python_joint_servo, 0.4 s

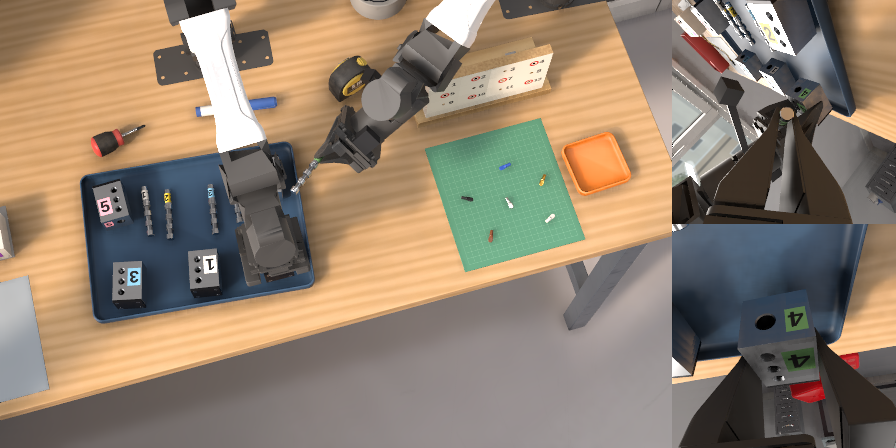R joints 6 17 101 42 91 3, 443 -259 49, 34 3 -94, -5 100 1, 45. L joints 52 21 98 6 74 29, 326 -157 121, 26 -79 -55, 62 57 -53, 9. Camera 982 -221 1671, -33 4 -94, 20 98 -3
right.servo_j([0.104, 0.302, 1.762, 0.727, 1.581, 0.053])
right.gripper.move(0.045)
left.servo_j([0.914, 0.363, 1.715, 0.104, 1.285, 0.498])
left.gripper.move(0.009)

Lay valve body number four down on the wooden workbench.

right.servo_j([0.107, 0.317, 1.809, 0.666, 1.585, 0.052])
right.gripper.move(0.035)
left.servo_j([0.906, 0.431, 1.606, 0.222, 1.242, 0.215])
left.gripper.move(0.000)
